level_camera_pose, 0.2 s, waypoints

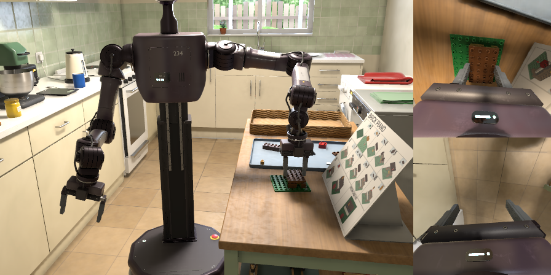R -425 639 1100, -27 96 0, 96 27 -1, 110. L 311 575 1265, 0 100 0, 100 0 -1, 56. Base. Camera 623, -1 33 95, 100 2 0
R394660525473596500596527499110 L578644566500600500600500499056 B500500500

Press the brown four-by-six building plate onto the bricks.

L578646566498600500600502499047
